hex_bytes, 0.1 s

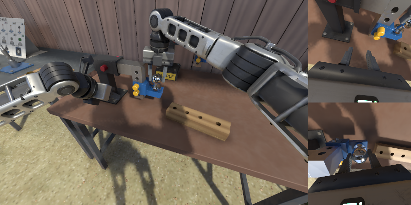R 12 266 470, -5 100 3, 99 5 -13, 46. L -167 294 385, 21 72 66, 95 0 -31, 40. Base. Camera 418, 0 65 76, 100 0 0

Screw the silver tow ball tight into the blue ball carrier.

7FF8007F87F27F290FF29800800800800800800A1B800800800
